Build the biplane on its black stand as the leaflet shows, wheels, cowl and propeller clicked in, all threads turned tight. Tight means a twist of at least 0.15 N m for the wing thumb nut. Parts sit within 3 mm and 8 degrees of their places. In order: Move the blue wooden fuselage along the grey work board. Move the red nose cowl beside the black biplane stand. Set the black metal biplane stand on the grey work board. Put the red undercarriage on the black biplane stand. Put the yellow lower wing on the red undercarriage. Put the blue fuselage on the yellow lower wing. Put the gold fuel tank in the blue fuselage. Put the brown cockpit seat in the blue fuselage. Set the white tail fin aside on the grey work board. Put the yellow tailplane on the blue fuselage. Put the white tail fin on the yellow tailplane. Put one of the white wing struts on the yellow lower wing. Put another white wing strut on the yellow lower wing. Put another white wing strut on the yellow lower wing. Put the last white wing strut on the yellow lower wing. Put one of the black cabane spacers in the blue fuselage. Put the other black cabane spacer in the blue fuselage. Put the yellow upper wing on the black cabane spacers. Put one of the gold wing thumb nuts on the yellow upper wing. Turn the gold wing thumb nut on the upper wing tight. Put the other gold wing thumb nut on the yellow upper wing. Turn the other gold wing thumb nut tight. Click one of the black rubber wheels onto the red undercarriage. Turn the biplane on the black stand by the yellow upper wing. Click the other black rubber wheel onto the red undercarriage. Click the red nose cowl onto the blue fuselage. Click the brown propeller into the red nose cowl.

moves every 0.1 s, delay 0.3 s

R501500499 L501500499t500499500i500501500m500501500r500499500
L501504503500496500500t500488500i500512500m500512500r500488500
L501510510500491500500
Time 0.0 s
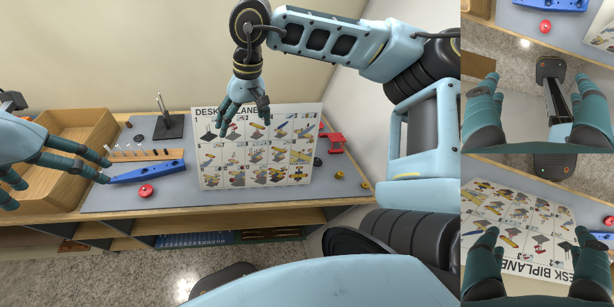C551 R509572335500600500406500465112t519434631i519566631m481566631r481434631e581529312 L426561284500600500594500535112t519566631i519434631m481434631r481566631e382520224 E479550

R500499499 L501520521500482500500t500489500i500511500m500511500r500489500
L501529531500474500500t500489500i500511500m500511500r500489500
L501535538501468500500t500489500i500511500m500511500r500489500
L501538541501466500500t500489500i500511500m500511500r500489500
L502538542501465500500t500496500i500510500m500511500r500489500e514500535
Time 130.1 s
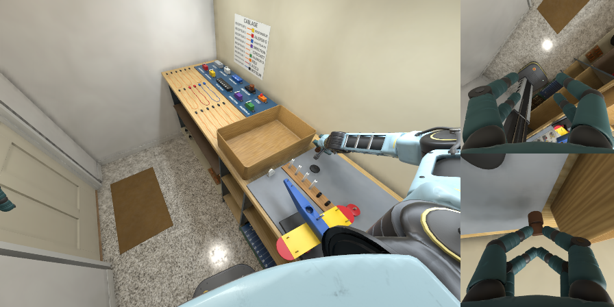C551 R615648382530577556435473571012t519487630i519515630m481505627r481495627e610557292 L389572271500600500527500596056t519536631i519464631m481464631r481536631e375545201 E479550

R475482456489528509500
R475483456489528507500
R476483456490529505500
R476483456490530504500
R476482456490530502500
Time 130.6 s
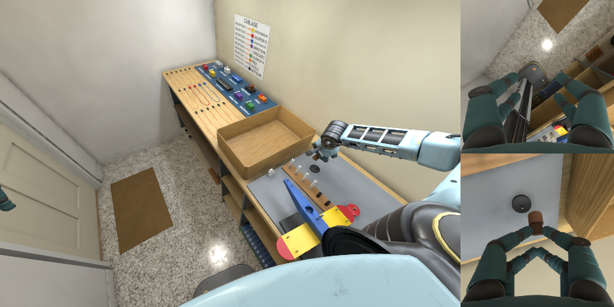C551 R604640362534589530473479594012t519487630i519515630m481505627r481495627e614555285 L389572271500600500527500596056t519536631i519464631m481464631r481536631e375545201 E479550

R476483456490530500500
R476483456490530498500
R476483456490530496500
R476483456490530495500
R476483456491530493500
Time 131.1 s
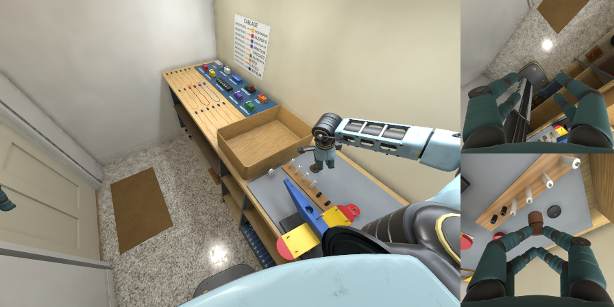C551 R593633343538592501517492598012t519487630i519515630m481505627r481495627e614554285 L389572271500600500527500596056t519536631i519464631m481464631r481536631e375545201 E479550

R476483456491529491500
R476484456491529489500
R476484456491528488500
R476484456492528486500e491497515
R476484457492527485500e491497516
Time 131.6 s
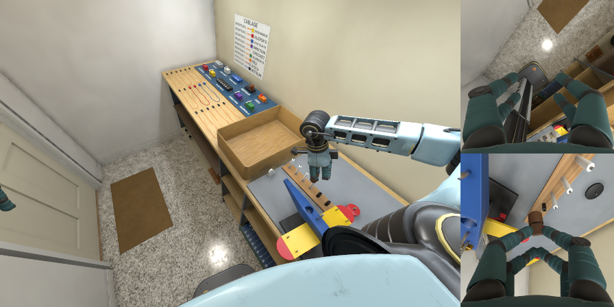C551 R582626323541587471557500582012t519487630i519515630m481505627r481495627e612554289 L389572271500600500527500596056t519536631i519464631m481464631r481536631e375545201 E479550

R477485457492526483500
R479491461492523484500
R483498466493519485500
R489508478496512490500
R495515489
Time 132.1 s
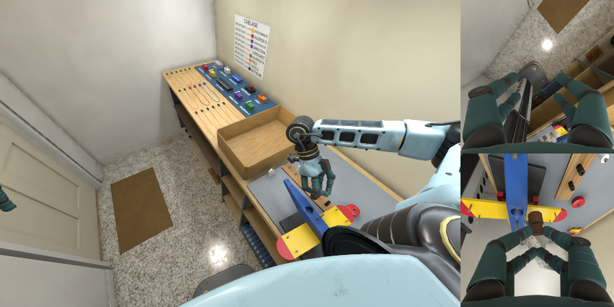C551 R572619304543572446583492555012t519487630i519515630m481505627r481495627e609553295 L389572271500600500527500596056t519536631i519464631m481464631r481536631e375545201 E479550

R499513496
hold
hold
R500500499
R500500499
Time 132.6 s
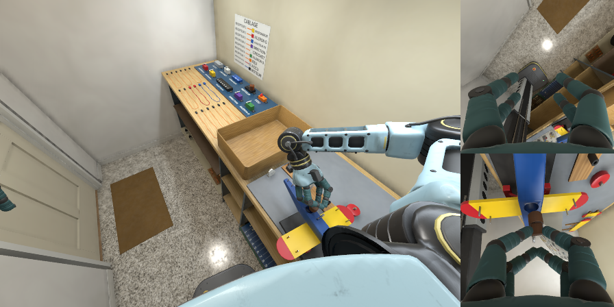C551 R569623299543566439588486546012t519487630i519515630m481505627r481495627e606555298 L389572271500600500527500596056t519536631i519464631m481464631r481536631e375545201 E479550

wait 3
R501500499
Rt500518492i500471483
hold
hold
R499501499501502501500
R497502499502503502500
R497503499503503502500
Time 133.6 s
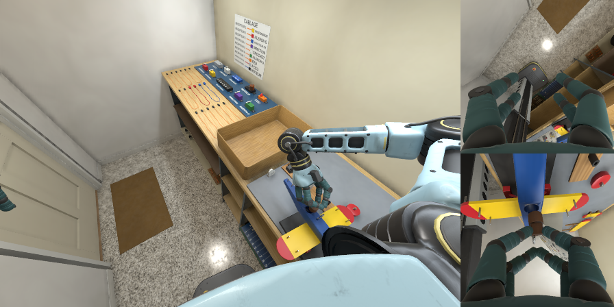C551 R569623299543566439588487546012t519487630i519514630m481505627r481495627e606555298 L389572271500600500527500596056t519536631i519464631m481464631r481536631e375545201 E479550

R498502499503503501500
R499501499
hold
hold
hold
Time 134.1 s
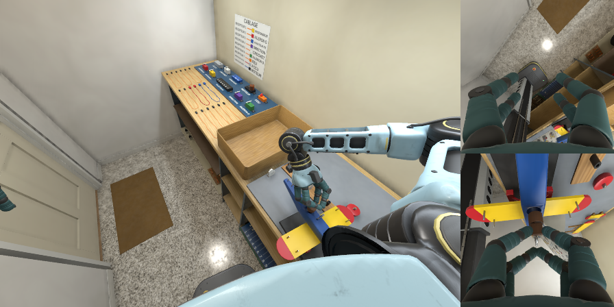C551 R568624299539569439590487542012t519486630i519514630m481505627r481495627e607555297 L389572271500600500527500596056t519536631i519464631m481464631r481536631e375545201 E479550

R501500499500500501500
R501501499500499502500
R501503499
R501504499
R500505499
R500505499
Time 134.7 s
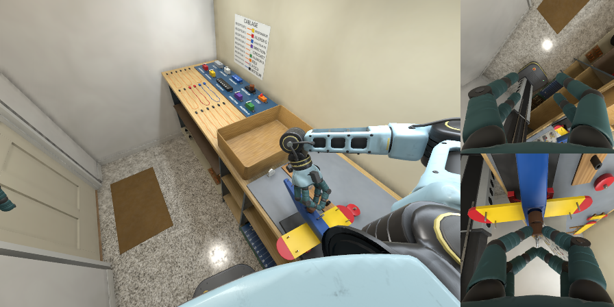C551 R568625299538570439590488543012t519486630i519514630m481505627r481495627e607555297 L389572271500600500527500596056t519536631i519464631m481464631r481536631e375545201 E479550

R500506499
R501506499
R501506499
R500505499
R500505499
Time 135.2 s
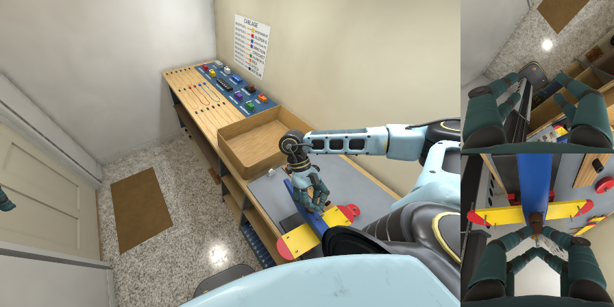C551 R568627299538570439590488543012t519486630i519514630m481505627r481495627e606555297 L389572271500600500527500596056t519536631i519464631m481464631r481536631e375545201 E479550

R500505499
R500505499
hold
hold
hold
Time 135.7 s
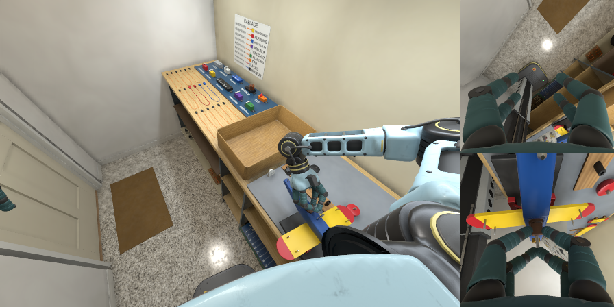C551 R568630299538570439590488543012t519486630i519514630m481505627r481495627e606556298 L389572271500600500527500596056t519536631i519464631m481464631r481536631e375545201 E479550

Rt500509496i501484493m500491495r500510495
Rt501500500i500501500m500499500r500499500
Rt500498500i500502500m500502500r500498500
Rt500496500i500504500m500504500r500496500
R501500499t499493500i500506500m500509501r500492501
Ri500506500m500511502r500490502
Ri500503501m500511503r500490503
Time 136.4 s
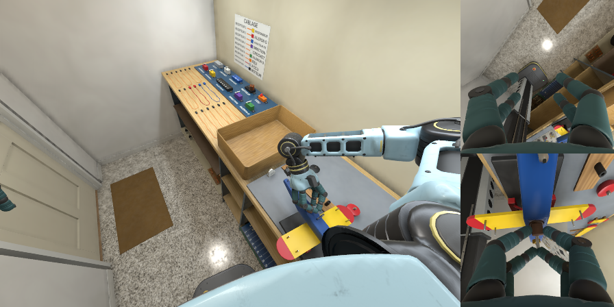C551 R568630299538570440590488543016t519485631i519517631m481506628r481492628e605556298 L389572271500600500527500596056t519536631i519464631m481464631r481536631e375545201 E479550

Rr500492502
Rm500505501
Rm500503501r500497501
hold
hold
